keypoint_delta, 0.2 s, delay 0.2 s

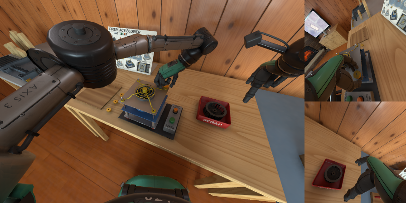R 348 253 272, 0 100 0, 63 0 78, 96, tips 15 -12 123, 23 106 124, 6 106 126, -10 40 66, -22 39 60. L 63 315 379, 1 100 1, 100 -1 -6, 33, tips 15 -23 124, 24 -71 125, 6 -71 125, -10 -40 66, -21 -39 59. Base. Head 4 41. Camera 481, -1 75 66, 100 1 0

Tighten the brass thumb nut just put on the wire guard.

R500500500t500500500i500500500m500501500r500500500l500500500 L500500500490501500509501500t500495500i500504500m500505500r500500500l501500500 B500500500
